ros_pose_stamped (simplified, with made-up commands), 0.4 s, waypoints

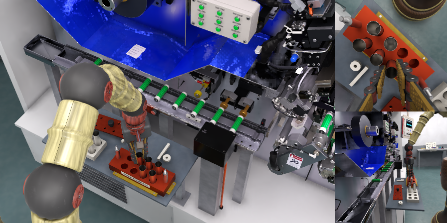R 487 287 88, -1 -1 -100, -88 47 0, 23. Base. Camera -29 -457 1428, 42 47 -78, 73 -68 -2
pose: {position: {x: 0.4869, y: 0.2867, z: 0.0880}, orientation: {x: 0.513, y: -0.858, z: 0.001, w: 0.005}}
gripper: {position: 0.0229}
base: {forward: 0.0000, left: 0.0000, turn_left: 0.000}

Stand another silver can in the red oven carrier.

pose: {position: {x: 0.4868, y: 0.2867, z: 0.0880}, orientation: {x: 0.513, y: -0.858, z: 0.001, w: 0.005}}
gripper: {position: 0.0360}
base: {forward: 0.0000, left: 0.0001, turn_left: 0.000}
